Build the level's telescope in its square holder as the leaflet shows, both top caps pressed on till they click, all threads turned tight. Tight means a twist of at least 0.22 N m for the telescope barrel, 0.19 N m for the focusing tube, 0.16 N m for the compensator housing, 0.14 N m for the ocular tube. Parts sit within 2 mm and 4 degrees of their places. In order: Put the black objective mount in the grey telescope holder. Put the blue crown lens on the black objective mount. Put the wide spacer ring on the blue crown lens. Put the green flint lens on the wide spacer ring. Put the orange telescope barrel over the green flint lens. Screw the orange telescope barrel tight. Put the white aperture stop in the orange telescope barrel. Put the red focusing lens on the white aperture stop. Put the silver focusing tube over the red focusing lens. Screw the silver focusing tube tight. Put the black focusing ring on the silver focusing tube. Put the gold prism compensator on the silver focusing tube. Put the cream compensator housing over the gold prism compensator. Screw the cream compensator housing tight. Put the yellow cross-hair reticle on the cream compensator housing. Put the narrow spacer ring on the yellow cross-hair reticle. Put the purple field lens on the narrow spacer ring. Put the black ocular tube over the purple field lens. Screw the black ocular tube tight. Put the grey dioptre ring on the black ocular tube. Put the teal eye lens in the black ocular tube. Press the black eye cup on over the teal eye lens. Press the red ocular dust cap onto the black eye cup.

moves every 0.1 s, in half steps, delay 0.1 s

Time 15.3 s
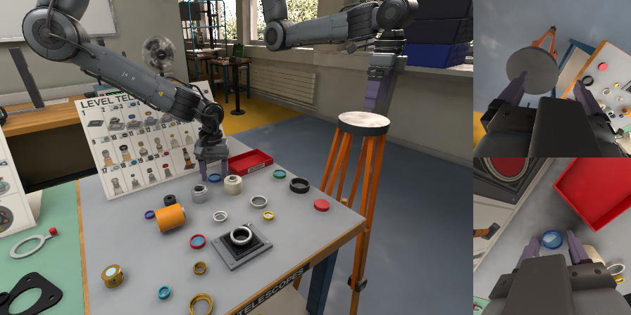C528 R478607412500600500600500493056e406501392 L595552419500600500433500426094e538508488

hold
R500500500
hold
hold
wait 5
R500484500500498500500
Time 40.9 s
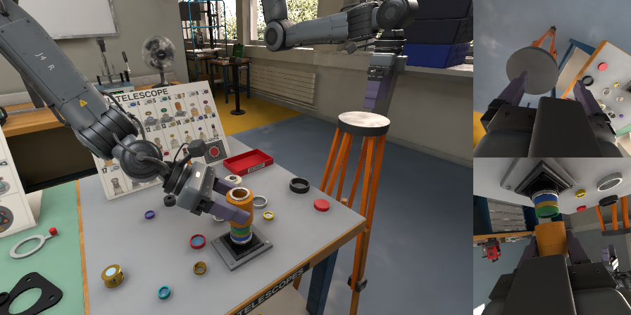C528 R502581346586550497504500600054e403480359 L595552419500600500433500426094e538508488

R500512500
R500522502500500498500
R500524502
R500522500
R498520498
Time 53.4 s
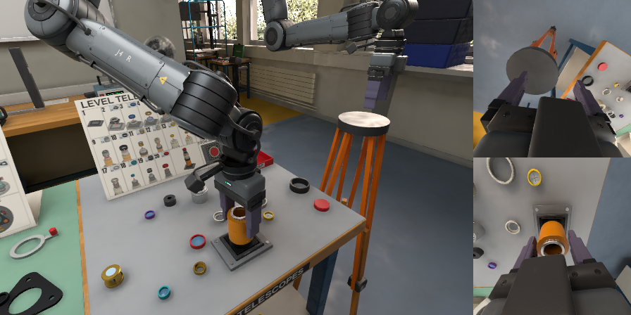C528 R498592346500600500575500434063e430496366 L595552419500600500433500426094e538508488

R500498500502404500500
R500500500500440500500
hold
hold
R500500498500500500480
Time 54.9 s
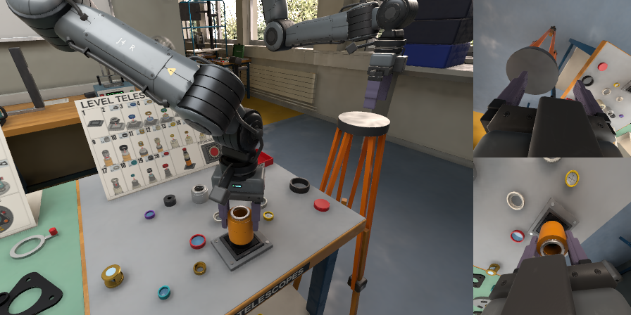C528 R498592346500600500596500474053e431493362 L595552419500600500433500426094e538508488

R500502500500606500500
R500502500500610500500e495532546
R500502500500610500500
R500500500498608500500
R500500500498608500500
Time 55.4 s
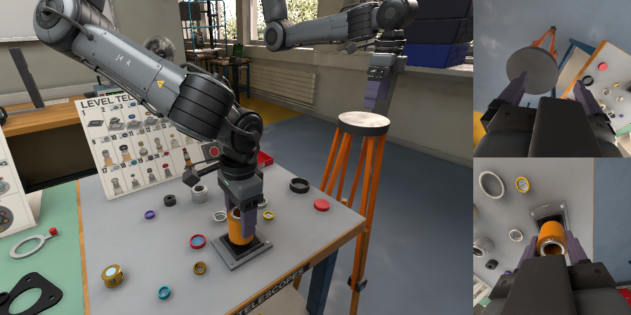C528 R498592346500600500539501408053e430499371 L595552419500600500433500426094e538509488

R500502500500608500500
R500502500500608500500
R500500500498608500500
R500500500498608500500
R500502500500608500500
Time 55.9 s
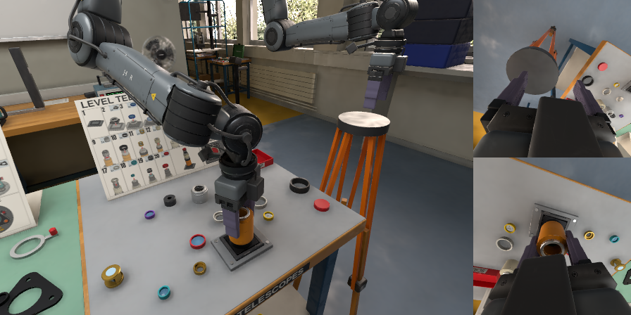C528 R498592346500600500441500419053e432506386 L595552419500600500433500426094e538508488

R500502498500608500500
R500500500500608500500
R500500500500608500500
R500500500500608502500
R500500500500606502500
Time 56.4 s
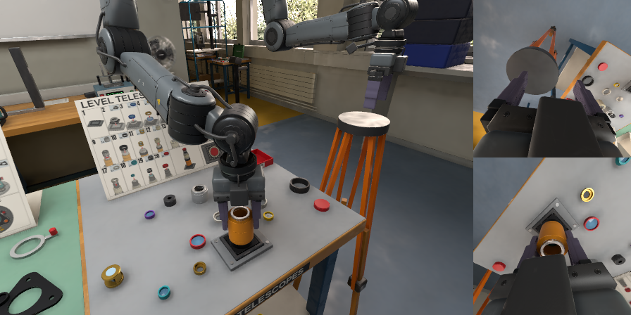C528 R498592346500600500400500509053e436511402 L595552419500600500433500426094e538508488

R498500500500606502500
R498500500500606500500
R500500500500608500500
R500500500500608500500
R500500500500608500500
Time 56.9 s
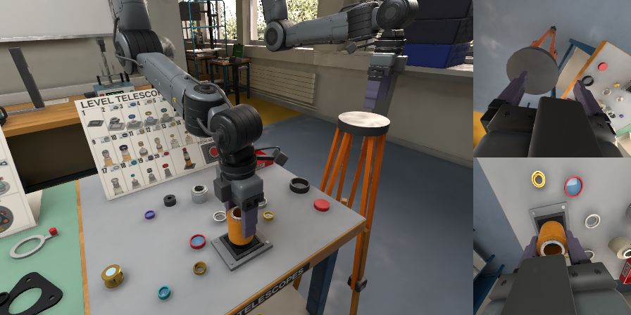C528 R498592346500600500465500594053e442512413 L595552419500600500433500426094e538508488

R500500500500606500500e523498512
R500500500500606500500
R500500500500606500500
R500500500500606500500
R500500500500608500500
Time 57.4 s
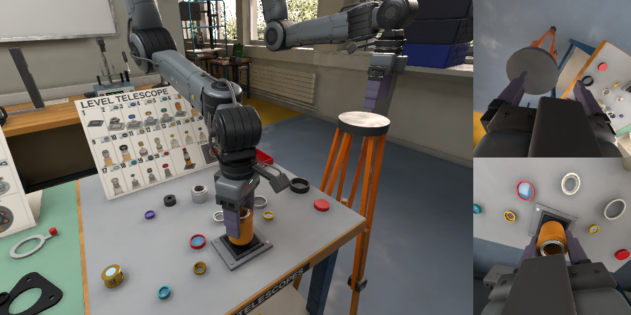C528 R498592346500600500562500578053e451511416 L595552419500600500433500426094e538508488

R500500500500600500500
R500500502500562500500
hold
hold
R500500500500498500510
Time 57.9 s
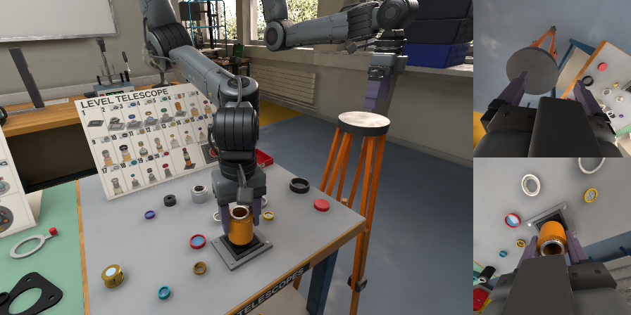C528 R498592346500600500595500530053e458510417 L595552419500600500433500426094e538508488

hold
hold
hold
R502500500500496500500
R502500500500482500500
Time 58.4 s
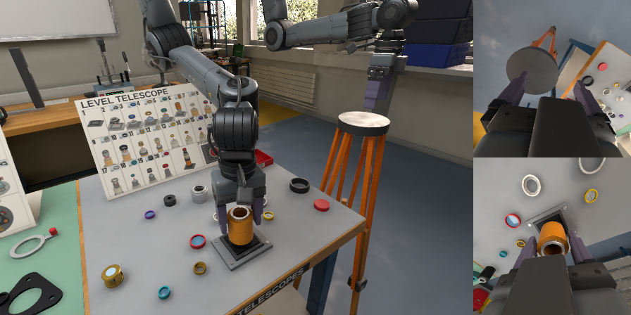C528 R498592346500600500595500531063e458510417 L595552419500600500433500426094e538508488

R500500500500464500500
R500500498500434500500
R500500498500408500500
R500500500500398500500
R498500500500396500500
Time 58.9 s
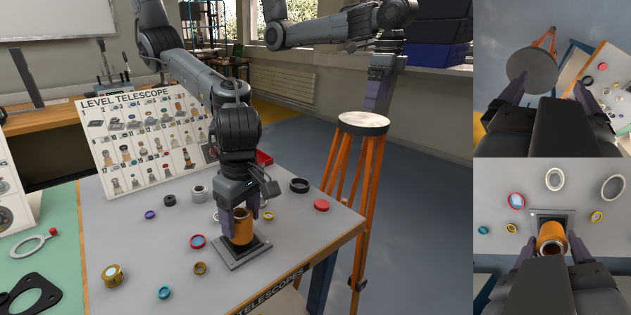C528 R498593346499600500555501584063e450511416 L595552419500600500433500426094e538508488

R500498500502396498500
R500500500502398498500
R500500500500398500500
R500500500500396500500e469502480
R500500500500396498500
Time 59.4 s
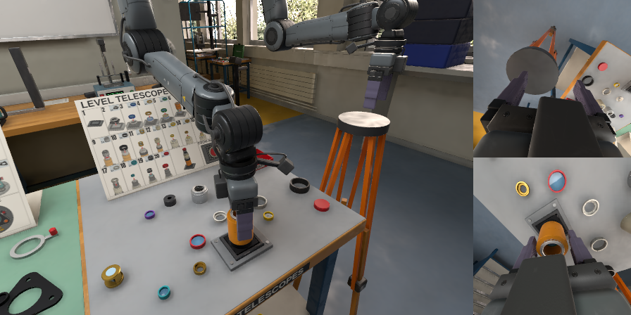C528 R498593346499600500459500591063e442512412 L595552419500600500433500426094e538508488

R500500500502398498500
R500500500502398500500
R502500498500396500500
R500500498500396500500e482494463
R500500500502398500500
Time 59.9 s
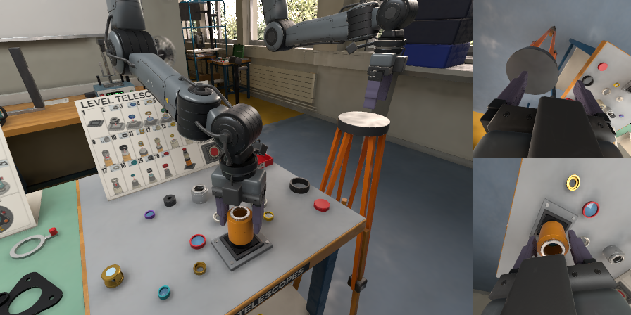C528 R498593346500600499401500515063e436511404 L595552419500600500433500426094e538508488

R500498500502398500500
R500500500502398498500e485490449
R500500500502396500500
R500498498500396500500
R502500500500396500500
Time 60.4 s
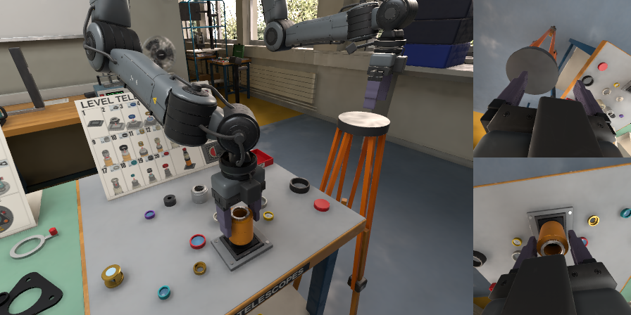C528 R498592346500600500426499433063e433508393 L595552419500600500433500426094e538508488

R500502500502398500500
R500500498502398500500
R500500500502396500500
R500500500502396500500
R500500500500398500500
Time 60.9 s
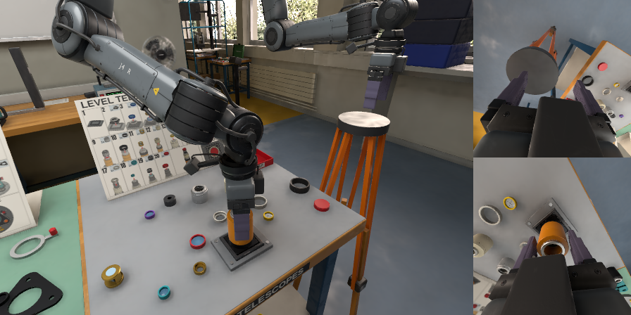C528 R498593346500600500526500403063e430501374 L595552419500600500433500426094e538508488

R500498500500398500500
R500500500502396500500
R500500498502396500500
R500500500500396500500
R500498500500396498500
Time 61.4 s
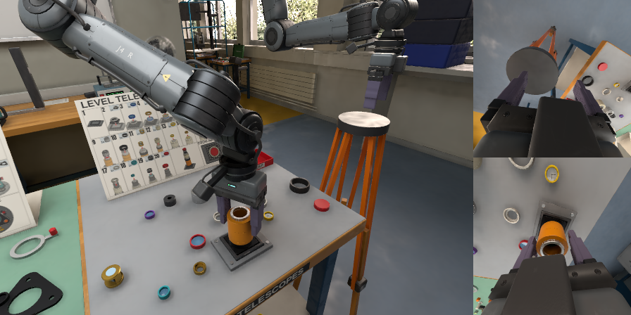C528 R498593346499600500595500469063e431493363 L595552419500600500433500426094e538508488

R500500500500404500500
R500500500500440500500
hold
hold
R500500500500500500480
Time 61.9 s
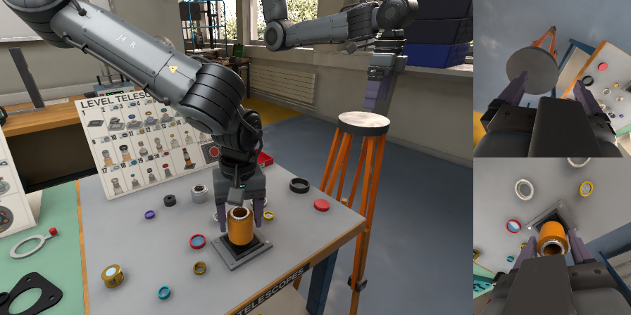C528 R498593346500600500599500515063e431490359 L595552419500600500433500426094e538508488

hold
hold
hold
hold
hold
R502500500500504500500
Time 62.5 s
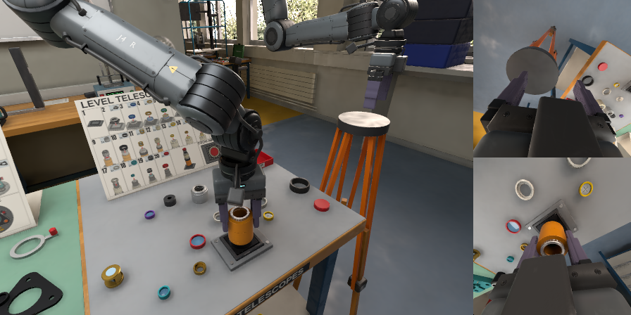C528 R498593346500600500599500515054e431490359 L595552419500600500433500426094e538508488

R502502500500518500500
R500504500500536500500
R500504500500564500500e494520526
R500504500500590500500
R500504500500604500500
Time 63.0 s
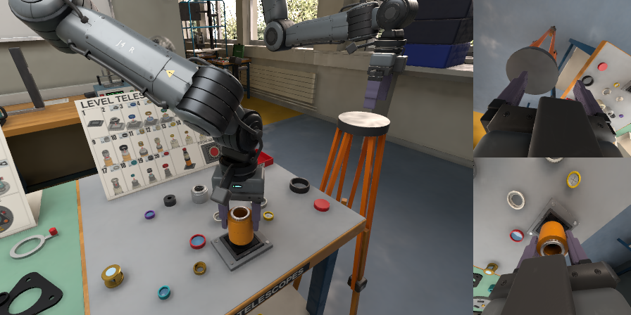C528 R498593346500600500598500478054e431492361 L595552419500600500433500426094e538508488

R500504500500606500500
R500504500500604500500
R500504500500604500500
R500504500500606500500
R500504500500606500500
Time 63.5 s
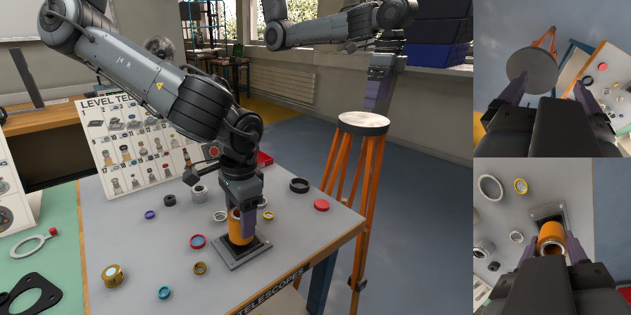C528 R498593346500600500526500404054e430500374 L595552419500600500433500426094e538508488

R500504500500606500500e504528558
R500504500500606500500
R500504500500604500500
R500504500498604500500
R500504500498606500500
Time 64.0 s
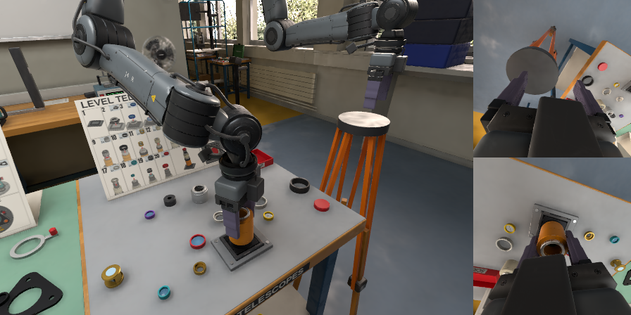C528 R498593346500600500434500425054e433507390 L595552419500600500433500426094e538508488

R500504500500606500500
R500504500500606500500
R500504500500606500500
R500504500500604500500
R500504502500604500500
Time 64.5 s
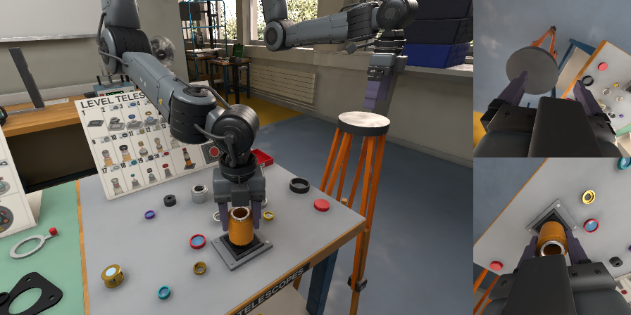C528 R498593346500600500401500514054e437511404 L595552419500600500433500426094e538508488

R500504502500604500500
R500504502500606500500
R500504502500606500500
R500504500500604500500e519502519
R500504500500604500500
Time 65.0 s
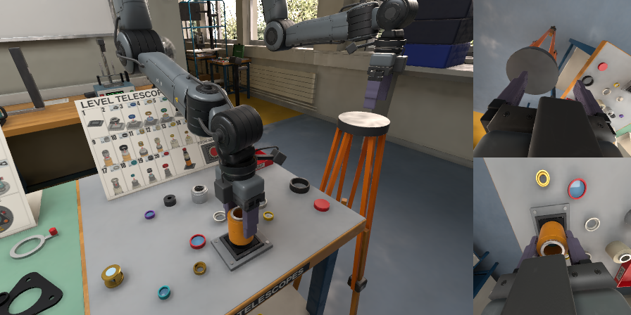C528 R498593346500600500448500585054e441511411 L595552419500600500433500426094e538508488

R500504500500606500500
R500504500500606500500
R500502500500604498500
R500502500500604498500e533496512
R500502500500602500500
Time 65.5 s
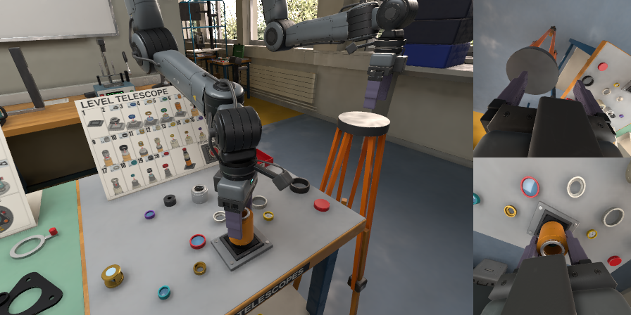C528 R498593346500600500551500586054e450511416 L595552419500600500433500426094e538508488

R500502500500588500500
R500502500500568500500
R500502500500540500500
hold
hold
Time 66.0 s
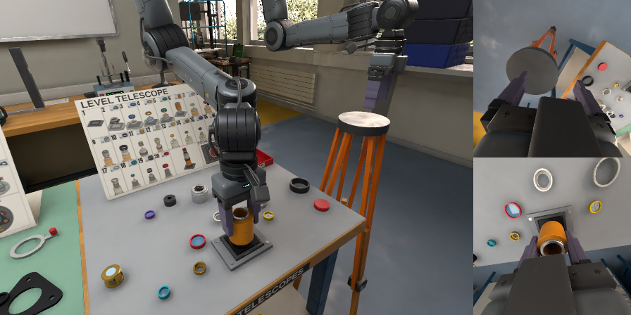C528 R498593346500600500585500553053e455510417 L595552419500600500433500426094e538508488

hold
R498504502500506500511
hold
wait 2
R502498498
R502498498
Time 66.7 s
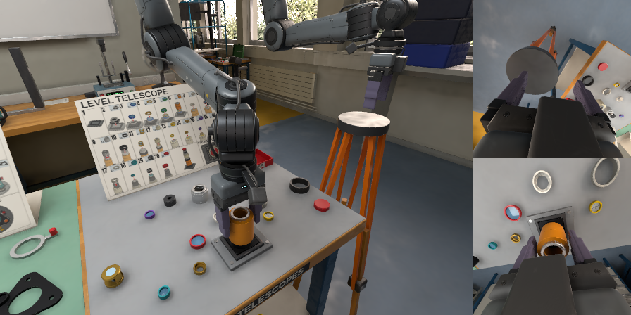C528 R498593346500600500586500551064e456510417 L595552419500600500433500426094e538508488

R500492500
R500478500
R498456502
R494436508500498500500
R485436523500490500494
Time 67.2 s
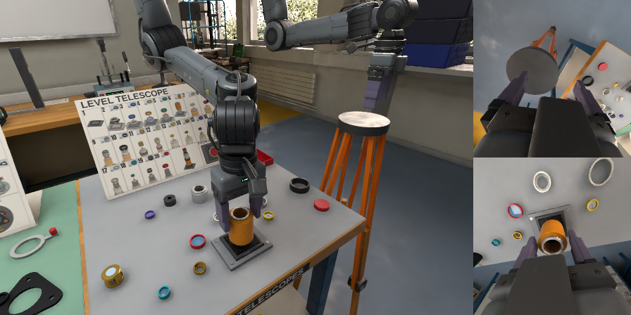C528 R498588346500600500586500551064e453510417 L595552419500600500433500426094e538508488

R471454546502482500500
R462486566502476500488
R455520575502472500500e447494573
R459550570500470500489
R467572552500470500500
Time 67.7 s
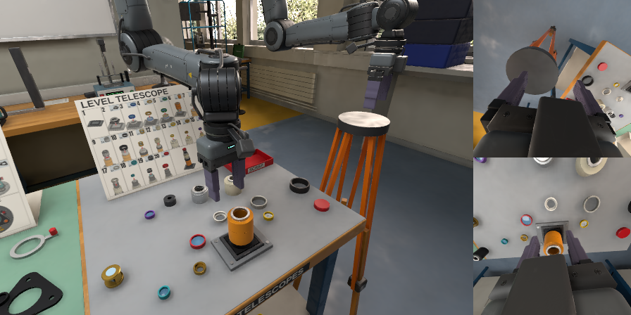C528 R489581361500600500574500567051e435510430 L595552419500600500433500426094e538508488

R482576533500474500500
R491568515500478500500e517496519
R496552506500484500500e504500500
R498534500500492500500e502500496
R502518500
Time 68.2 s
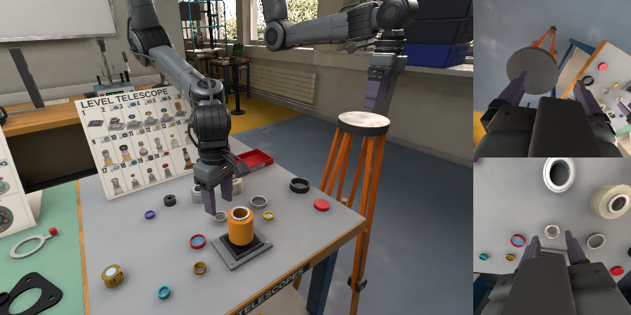C528 R485599367499600500559500581051e439509435 L595552419500600500433500426094e538508488

R502506500
hold
hold
R498516500
R498530498e506502494
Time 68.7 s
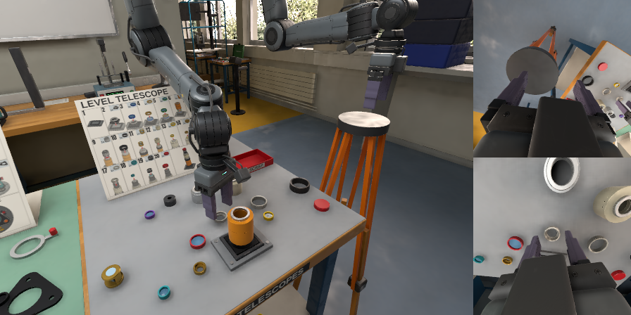C528 R485602367500600500559500581051e440509435 L595552419500600500433500426094e538508488

R500530498500498498500e501504490
R500522498e499502492
R500512500500500500500
hold
hold
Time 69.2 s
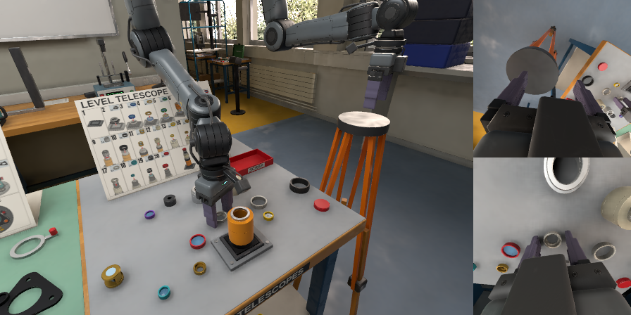C528 R485607367500600500558500581051e441510433 L595552419500600500433500426094e538508488

R500500500500500500481
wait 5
R500500500500500500496
hold
hold
R500484500
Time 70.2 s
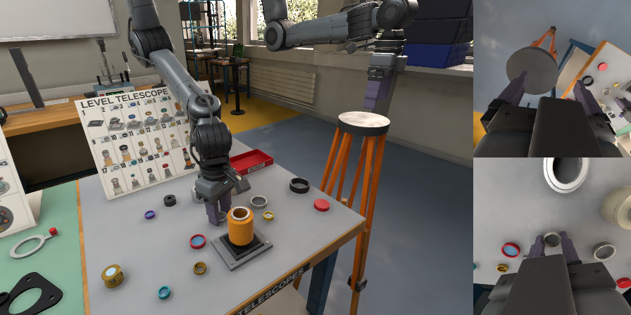C528 R485607367500600500558500581035e441510433 L595552419500600500433500426094e538508488

R498466500500496500500
R498444498500484500500
R500428496500474500500
R505414490500468500500
R511412485500466500500
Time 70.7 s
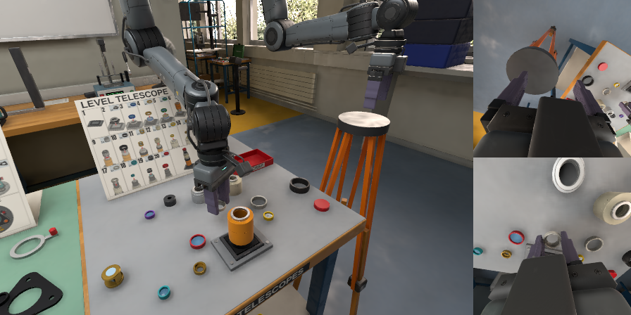C528 R485593366500600500546500589035e432509433 L595552419500600500433500426094e538508488

R518420473502466500500
R527434460502466500500
R536460442500468500500
R540484432500470500500
R538498438500474500500
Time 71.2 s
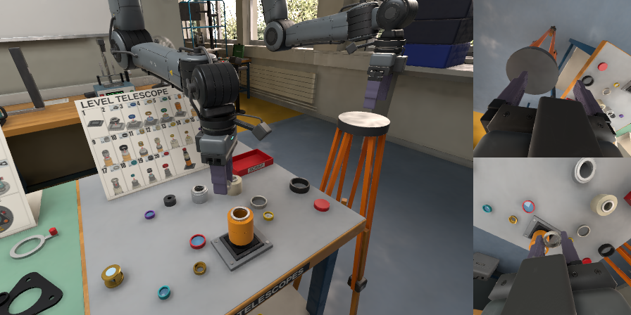C528 R492576356500600500517500599035e434511421 L595552419500600500433500426094e538508488

R533504450500478500500
R520510469500486500500
R509512483500494500500
R502508494498498500500
hold
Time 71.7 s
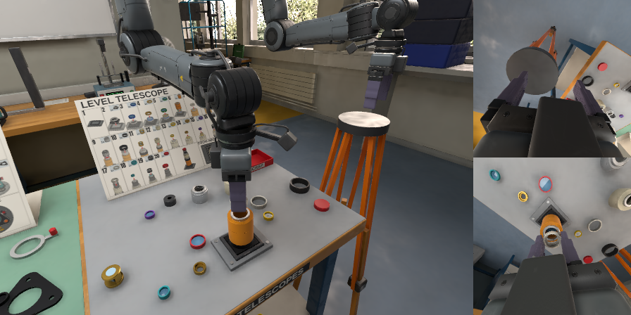C528 R498578346500600501503499600035e441512415 L595552419500600500433500426094e538508488

R500500500
hold
R500502500
R500510500
R502520500
R502520500
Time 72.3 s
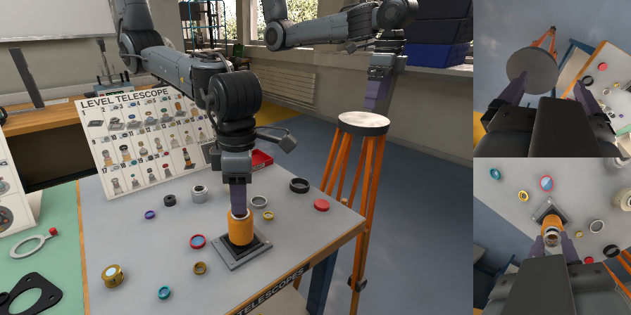C528 R498580346500600500502500600035e441512415 L595552419500600500433500426094e538508488

R500518500
R500512500
R500508500
R500504500
R500502500
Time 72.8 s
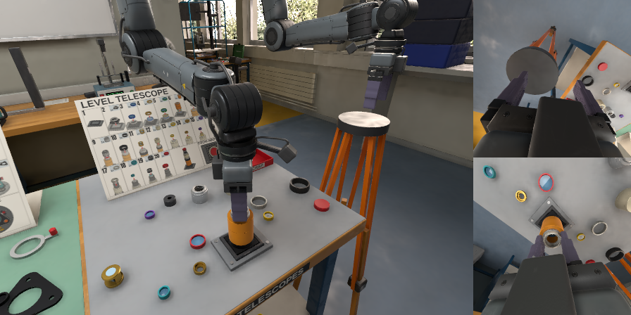C528 R498583346500600500502500600035e442512415 L595552419500600500433500426094e538508488

hold
hold
R500502500500500500511
hold
hold
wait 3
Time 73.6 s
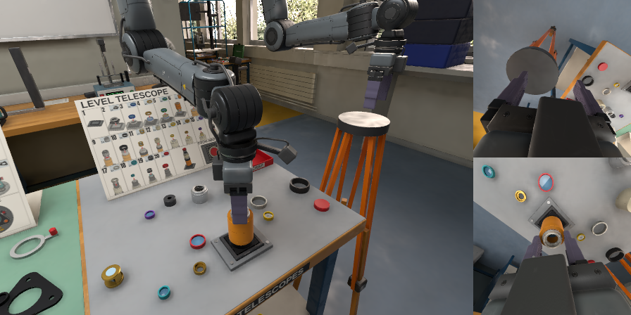C528 R498584346500600500502500600046e442512415 L595552419500600500433500426094e538508488

R500490500
R496476500
R478468501500494500500
R448470503500484500500
R421488507502476500504
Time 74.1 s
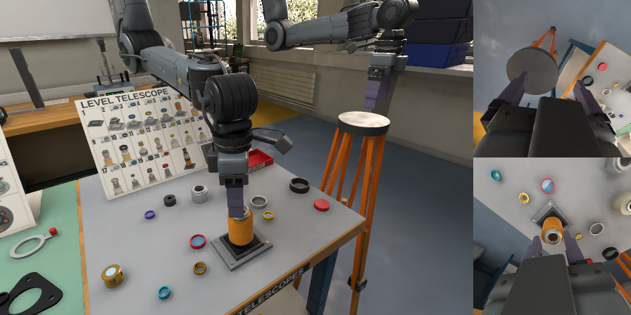C528 R495579346500600500499500600046e440512416 L595552419500600500433500426094e538508488

R409512508502470500500
R419542507500470500505
R437570506500470500500e485498517
R464580504500472500500e488500495
R482572501500476500500
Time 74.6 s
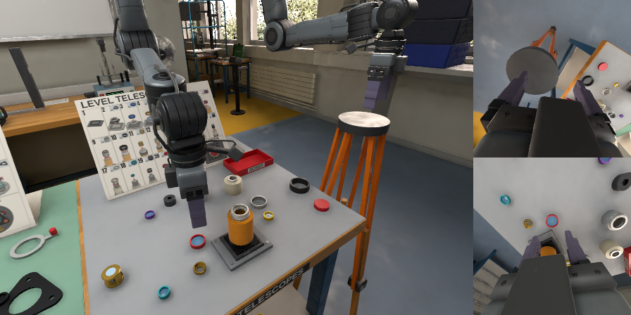C528 R475589348500600501472499596051e434511425 L595552419500600500433500426094e538508488

R496556500500484500500
R500538500500492500500
R500520500498496500500
hold
R500500500500500500500
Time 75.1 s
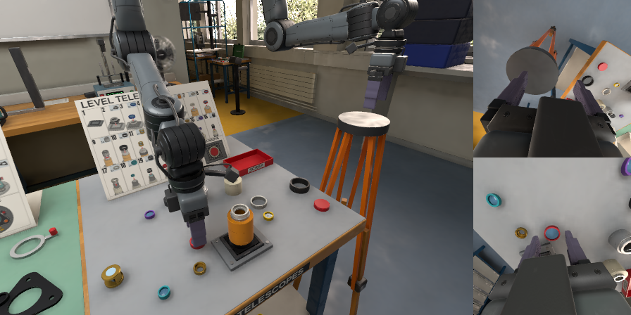C528 R473600348500600500461500592051e433511421 L595552419500600500433500426094e538508488

hold
hold
R500510500
R500520500
R502526500
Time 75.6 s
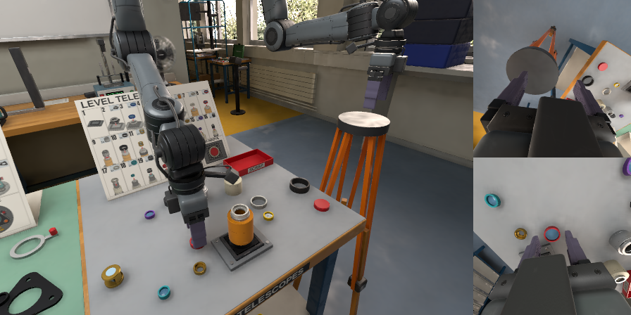C528 R473602347500600500461500592051e434511420 L595552419500600500433500426094e538508488

R502526500
R500520500
R498514498
hold
hold
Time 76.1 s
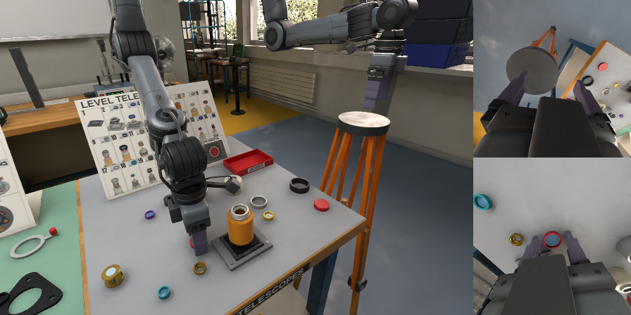C528 R474607347500600500461500592051e435511418 L595552419500600500433500426094e538508488

hold
R500500500500500500480
hold
hold
hold
hold
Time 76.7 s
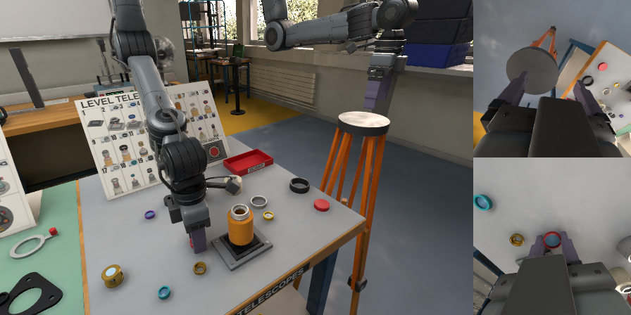C528 R474607347500600500461500592035e435511418 L595552419500600500433500426094e538508488

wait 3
R500484500
R502464500500496500500
R504442500500484500500
R508424501500472500500
R520414499502466500500
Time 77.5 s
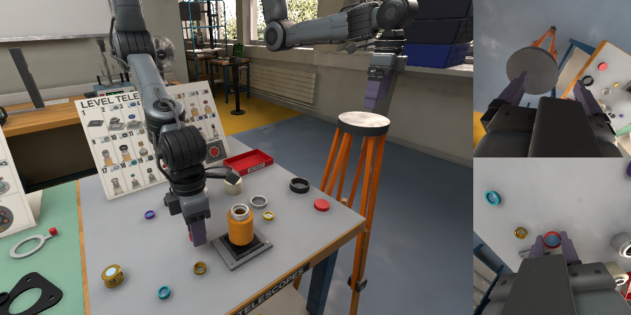C528 R474597347500600500454500589034e432511422 L595552419500600500433500426094e538508488

R534412498502464500500
R552418495500464500500
R564430496500464500500
R570446494502466502500
R570462494502470502500
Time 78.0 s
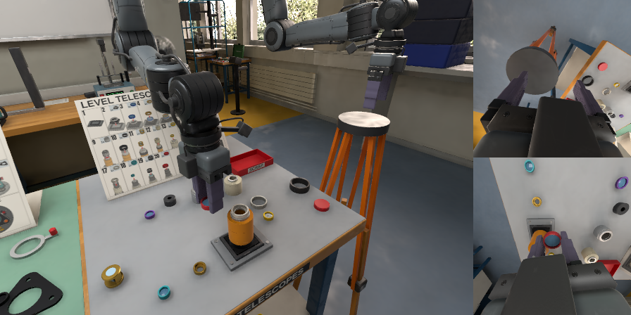C528 R487575347500600500427500568034e437511419 L595552419500600500433500426094e538508488

R557488494500476500500
R538510496500480498500
R520520499500488498500
R508520501500494500500
R500512500
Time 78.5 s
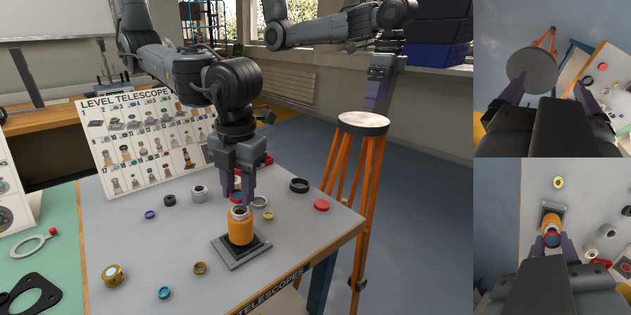C528 R498575346500600500416500554034e440512414 L595552419500600500433500426094e538508488

hold
hold
hold
R500512502
R500522502
